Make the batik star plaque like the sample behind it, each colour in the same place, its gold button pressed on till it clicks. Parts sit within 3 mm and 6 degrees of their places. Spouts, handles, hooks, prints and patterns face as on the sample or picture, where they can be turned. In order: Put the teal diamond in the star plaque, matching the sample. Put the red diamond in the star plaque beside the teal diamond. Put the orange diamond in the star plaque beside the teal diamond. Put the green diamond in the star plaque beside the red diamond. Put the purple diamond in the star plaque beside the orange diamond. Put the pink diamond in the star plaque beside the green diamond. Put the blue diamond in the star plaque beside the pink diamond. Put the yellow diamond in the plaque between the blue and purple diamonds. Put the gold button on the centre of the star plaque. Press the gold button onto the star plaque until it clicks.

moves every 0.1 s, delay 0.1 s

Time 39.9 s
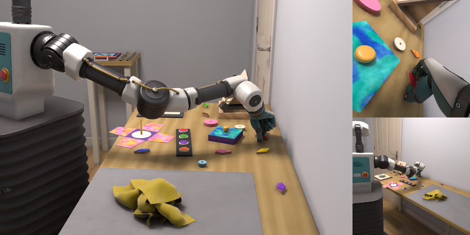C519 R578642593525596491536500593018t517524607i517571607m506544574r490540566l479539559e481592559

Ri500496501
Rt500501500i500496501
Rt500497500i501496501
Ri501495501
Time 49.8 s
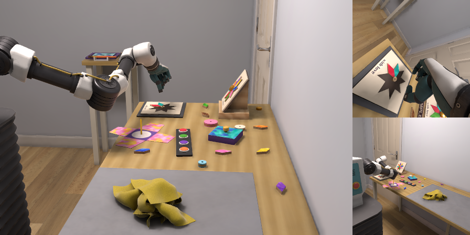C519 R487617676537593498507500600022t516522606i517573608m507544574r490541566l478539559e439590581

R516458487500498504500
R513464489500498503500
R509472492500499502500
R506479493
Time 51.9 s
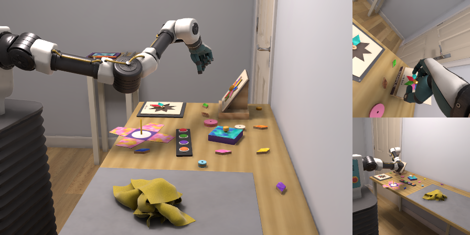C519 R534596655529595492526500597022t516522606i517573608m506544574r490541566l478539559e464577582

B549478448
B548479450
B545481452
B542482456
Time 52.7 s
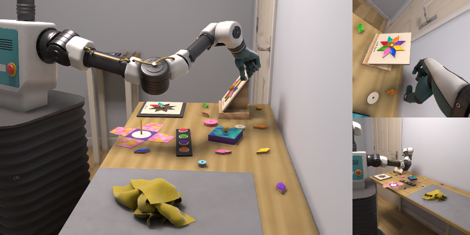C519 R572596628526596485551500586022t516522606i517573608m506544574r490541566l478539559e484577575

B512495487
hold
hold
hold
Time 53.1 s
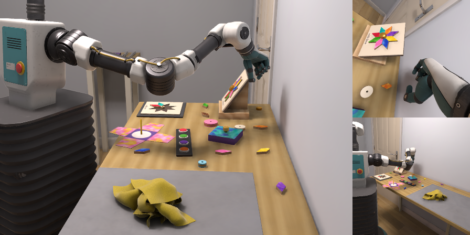C519 R576596623525595484553500585022t516522606i517573608m507544574r490541566l478539559e485576574

R499508498
R503520497500499501500
R506534494501498502500
R508541492501497501500
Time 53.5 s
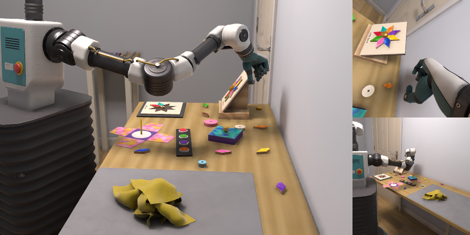C519 R576601622525596484553500585022t516522606i517573608m506544574r490541566l478539559e485579574

R508546491501498501500
R507545492501498501500
R506542493501498501500
R504535495
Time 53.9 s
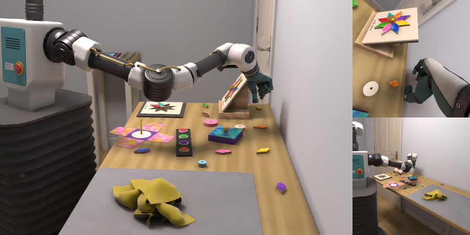C519 R579617620523596487550500586022t516522606i517573608m506544574r490541566l478539559e484583576

R501526497500499500500
R499518498
R498511499
R498506499
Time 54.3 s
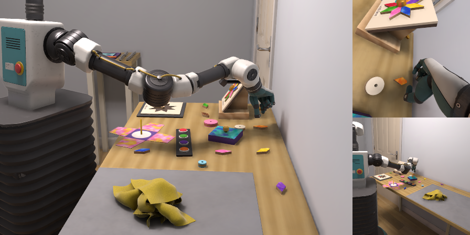C519 R581629618523597487549500587022t516522606i517573608m506544574r490541566l478539559e483588580

hold
hold
hold
R498511500
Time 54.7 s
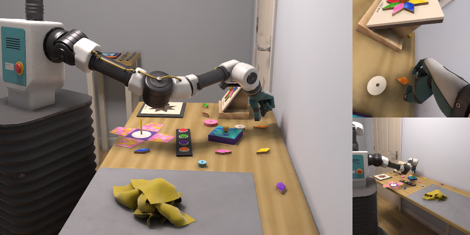C519 R581632618523597487549500587022t516522606i517573608m507544574r490541566l478539559e483589580

R499524500501500500500
R499526500
R499516500
R498508500
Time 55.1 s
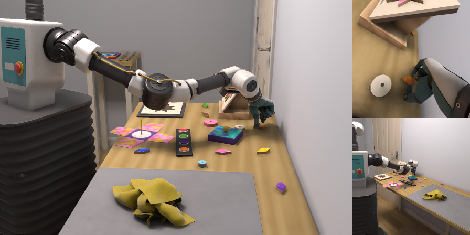C519 R582639618523597488549499587022t516522606i517573608m507544574r490541566l478539559e483592583

R498503499
R498500499
hold
hold
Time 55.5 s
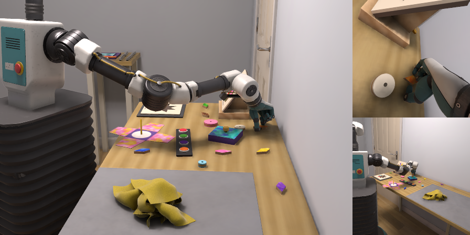C519 R582642618523597488549499587022t516522606i517573607m506544574r490541566l478539559e483593584

Rt501505500i501495500
hold
R497499500
Ri500496501
Ri500496501
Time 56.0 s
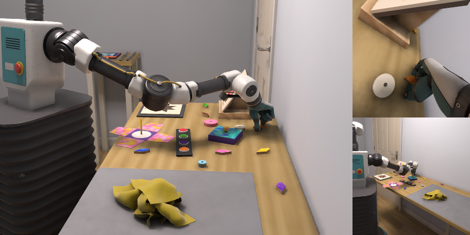C519 R582642618523597488549499587015t517526606i517568607m506544574r490541566l478539559e483593584

Rt500501500i500496501
Rt500503500i500496500
Rt500504500i500495500
Rt500501500i500499500
Rt500502499i500497499m500500499r500500498l501500499
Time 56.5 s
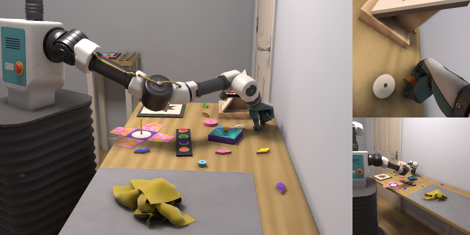C519 R582642618523597488549499587011t517528607i518564608m507544574r490541566l478539559e483593584

Rt501505498i501495498m500500497r500500497l501500497
hold
R498497499t500506498i501493498m500500497r500500497l501500497
R498492499m500500497r500500497l501501497
R498486500499500500500m500500497
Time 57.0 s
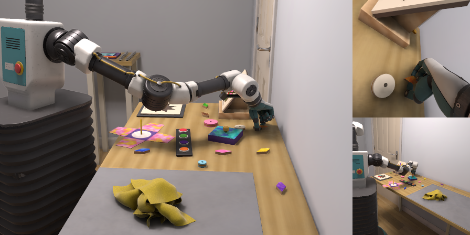C519 R582642618523597488549499587010t518529606i518564608m507544570r490540562l479539556e483593584

R497479503499502500500t500504498i501495498m500500497r500500497l500500498
R497477506499506499500t500502499i500497499m500500497l500500498
R496478511498511498500r500501498l500501499
R495483514498514498500
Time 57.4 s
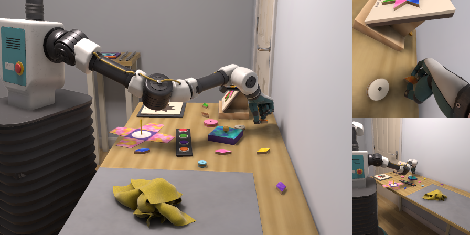C519 R581634620523596485555500584010t517529607i517564608m507544566r490541559l479540553e483592582

R493487516498515497500i501496498r500501500
R492489513498514497500
R491490511498513497500
R491490507499511498500
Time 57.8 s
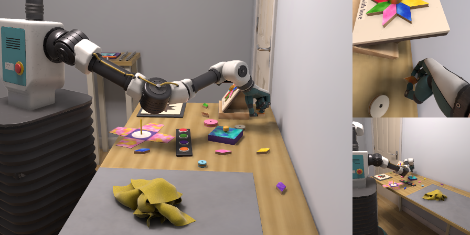C519 R579630626522595478570500571010t518529607i518564608m507544566r490541559l479541553e481596584

R492492505499508499500
R493493503499505500500
R494494502m500500501l500500501
hold
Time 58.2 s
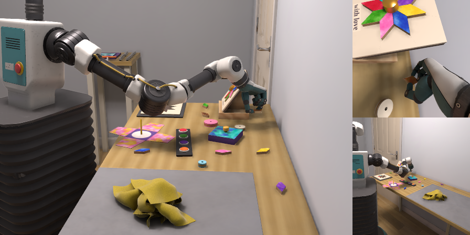C519 R577628627521595475576501565010t518529607i518564608m507544566r490541559l479541553e480598584

R498497499500501499500
hold
R498498500500500500500
hold
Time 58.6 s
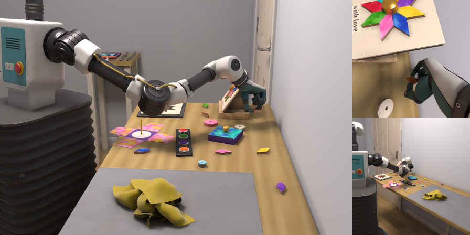C519 R576628627521594475576500565010t518529607i518564608m507544567r490541559l478541554e480598584

hold
R498497500
R499491500e500496502
R499482499500500499500e499488504
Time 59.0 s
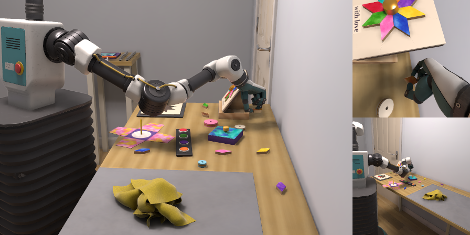C519 R576627627521594475576501565010t518529607i518564608m507544567r490541559l478541554e480598584

R499473499e498480506
R498469499e498476507
R497471500e498477508
R498475500e498478508
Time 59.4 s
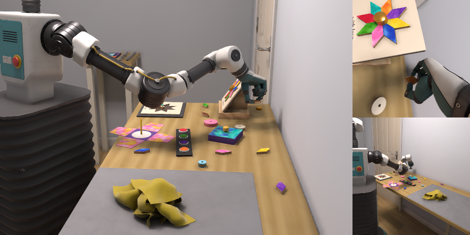C519 R576617627522594475576500565010t518529607i518564608m507544567r490541559l478541554e480591585

R499477500e498478508
R499482500e497480508
R498490500e497486506
hold
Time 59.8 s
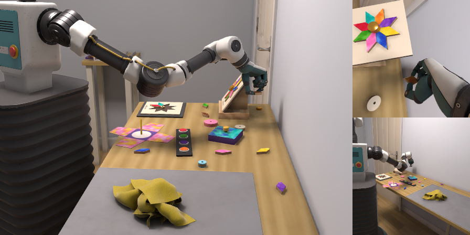C519 R577609627522594475576500565010t518529607i518564608m507544567r490541559l478541554e479581588

hold
hold
R499496500500500500500
hold
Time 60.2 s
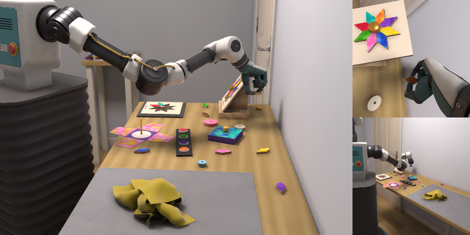C519 R576610627521594475576500565010t518529607i518564608m507544567r490541559l478541554e478581589

B501500499
B503503496
B505508493
B508514488
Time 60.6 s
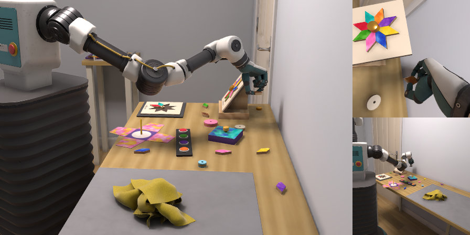C519 R576610626521594475577500564010t518529607i518564608m507544567r490541559l478541554e478581589

B512520484
B515526479
B518531475
B521535471
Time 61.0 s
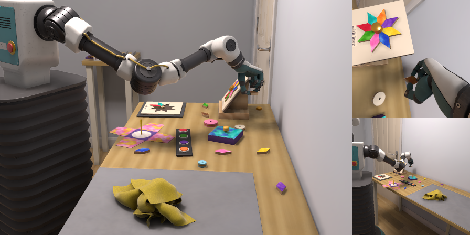C519 R571610625520594473580500559010t518529607i518564608m507544567r490541559l478541554e471581594

B524539467
B527543464
B530547461
B532550458
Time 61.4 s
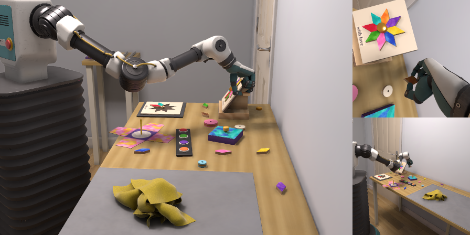C519 R562609624517594471586500551010t518529607i518564608m507544567r490541559l478541554e459581603

B534554455
B536557452
B537559450
B538560449
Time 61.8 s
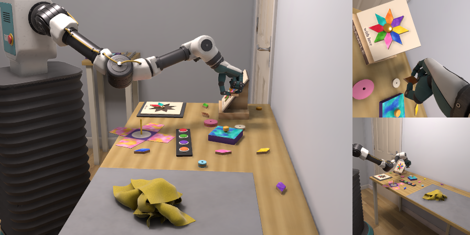C519 R552609623513594470592500540010t518529607i518564608m507544567r490541559l478541554e449581613

B539562448
B541563446
B541563446
B541564446
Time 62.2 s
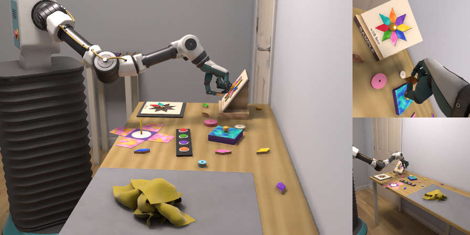C519 R539609623508594468597500525010t518529607i518564608m507544567r490541559l478541554e436581629

B540564446
B540562447
B539561449
B537558451
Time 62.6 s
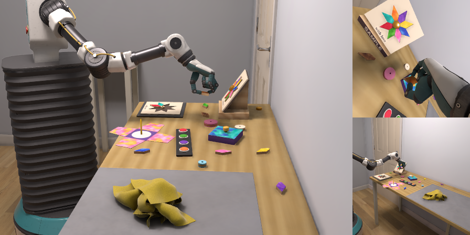C519 R526609627503594467600500510010t518529607i518564608m507544567r490541559l478541554e425581649

B536556452
B535555453
B532552457
B530548460
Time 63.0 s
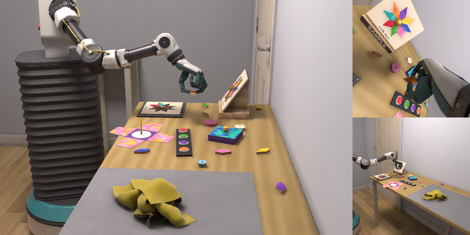C519 R515610630498594467600500496010t518529607i518564608m507544567r490541559l478541554e418581667

B527544463
B524540467
B521535471
B519530474
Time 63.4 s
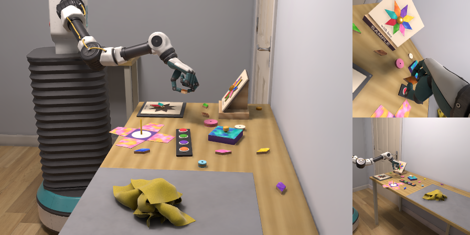C519 R507610635495594467599500485010t518529607i518564608m507544567r490541559l478541554e414581682

B516526478
B513521482
B509516487
B506510492
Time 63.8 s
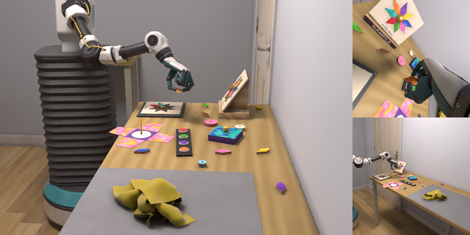C519 R503609638493594468598500479010t518529607i518564608m507544567r490541559l478541554e413581691

B503505496
hold
hold
hold
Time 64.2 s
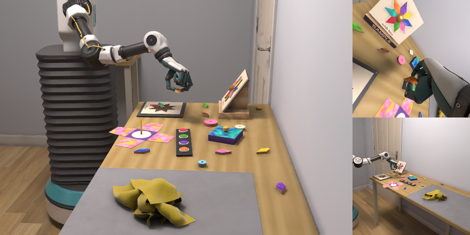C519 R502610638492594468597500478010t518529607i518564608m507544567r490541559l478541554e413581693

hold
R497501511499503500500
R494505521498507500500
R490511533497512501500
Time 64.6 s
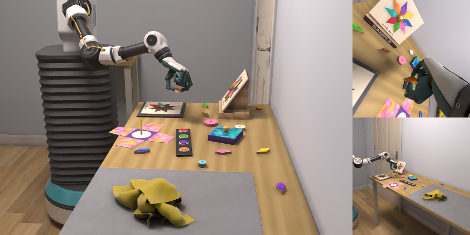C519 R502610640492594467597500475010t518529607i518564608m507544567r490541559l478541554e412582694

R487513541497516501500t501503499
R486516546497518501500t501503498m500501499l500500499
R486516547497518502500t501504498i501495498m500501498r500501498l500500498
R487516546497517502500t500505498i501494498l500501498
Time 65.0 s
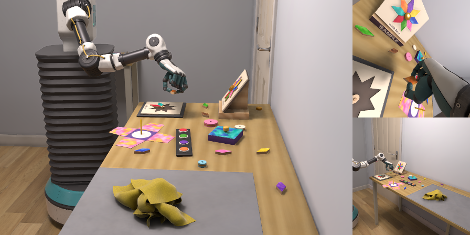C519 R497616656484593466590500455011t518529606i518564608m507544566r490541559l478541553e408592699

R487516547497518503500i501493497m500500498
R487516546497518503500t500506498m500500498r499501499l500501499
R488517545497517503500r499501499
R490520538497514503500
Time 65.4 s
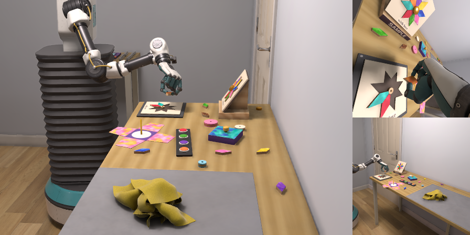C519 R491624676472590468574500433011t518529607i518564608m507545563r490543557l478542552e412606720

R492522530498511502500
R494520519499507501500t500505498i501494498r500500499
R496517510500504501500t500503498i501496498
R498511504t499502499i500497499m500500501r500499501l501499501
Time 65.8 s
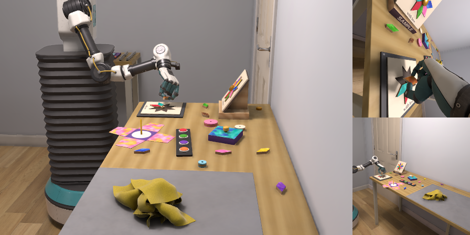C519 R488632684467589470567500426011t518529607i518564608m507545563r490543556l478542551e413610729

R499507501m500500502r500499502
Rm500499503r500499503l501499502
Rt500502499
hold
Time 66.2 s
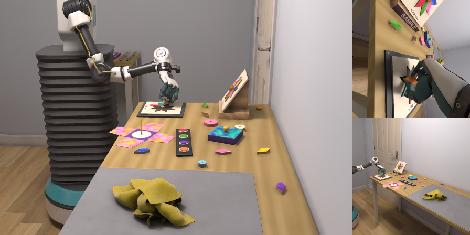C519 R488635684466589470566500425010t518529607i517564608m507544566r490542559l478541553e412611731

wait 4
R500498501
hold
hold
hold
R500501500498500499500
R500503499497500499500
R500505500
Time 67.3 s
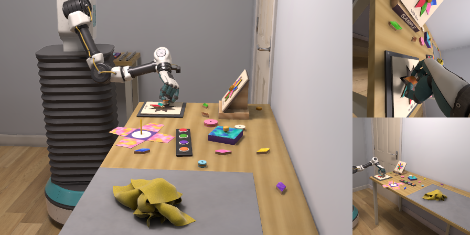C519 R489635684466589470566499425010t518529607i517564608m507544566r490542559l478541553e412611731

R500503500
R499502501
R499500502
R500500503
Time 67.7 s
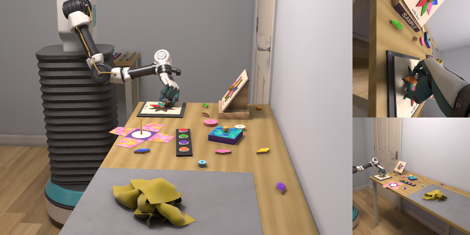C519 R489637684466589468566498425010t518529607i517564608m507544566r490542559l478541553e412612732

R500499503500500499500
R500499502
hold
hold
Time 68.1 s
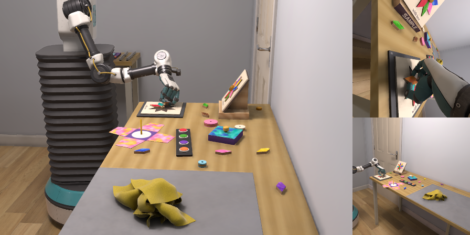C519 R489638685467589468566497425010t518529607i517564608m507544566r490542559l478541553e412612732

hold
R499499501502502499500t500501499i500498499
R499499501503503498500t501500500i500499500
Rt500498500i500502500
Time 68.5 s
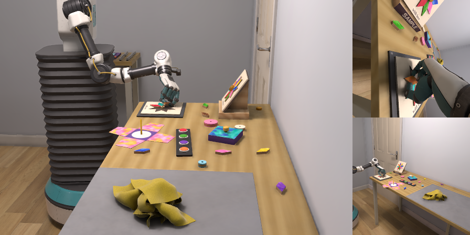C519 R489638685467590470565498424010t518529606i517565608m507544566r490542559l478541553e412612732

R499498501501501499500t499495502i499504500
R499497501t499492499i499508499m500500502r500500502l500500501
R499495501t499493499m500500505r500500503l500499504
R499492501t499496499m500500506r500501503
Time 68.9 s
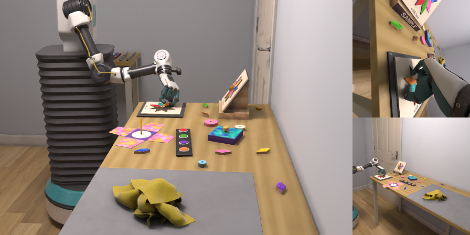C519 R489638685468590472564499423020t517523607i517571608m507544567r490542560l478541554e412612731

R499490501t499500500i500501500m500500505r500500502l501499504
R499490500t500501500m500500503r500500502
R499492500r500500502
R499494501m500500501r500500502l500500501
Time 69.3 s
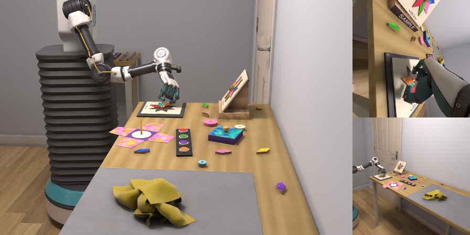C519 R489635685468590472564499423022t516521606i517573608m507543573r490542563l479539558e412611731

hold
Rr500499501
hold
Rr500499501
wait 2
R503489501500497500500
R507481501501493500500
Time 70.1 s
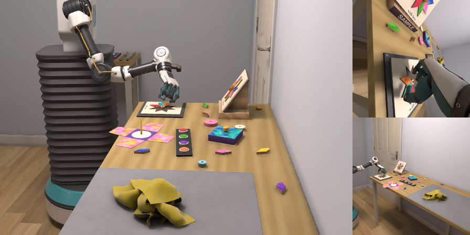C519 R489634685468590472564499423022t517521606i517573608m507543574r490541566l478539559e413611731

R514477501501486500500
R518482502501482500500
R522485502501480499500
R523488502501479499500
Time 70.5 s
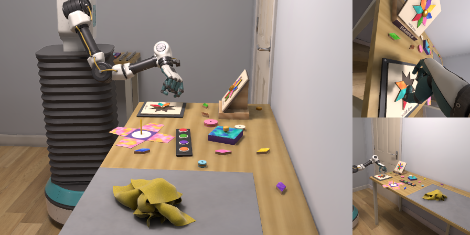C519 R494628685472591468575500434022t517521606i517573608m507543574r490541566l478539559e415609729

R522491502501479499500
R521493502501479499500
R522494501501479499500
R522495501501479499500
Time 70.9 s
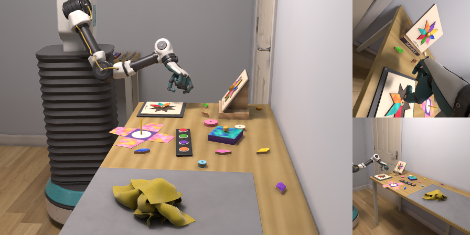C519 R504625685483591463591500458022t517521606i517573608m507543574r490541566l478539559e416607726

R522496501501479499500
R521497501502479499500
R522498502502479499500
R521498501501479500500
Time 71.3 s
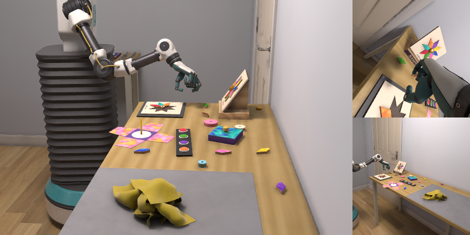C519 R513624685495592461599500486022t517521606i517573608m507543574r490541566l478539559e419604722

R521499501501479500500
R522499501501479499500
R522500501501479499500
R522501501501479500500
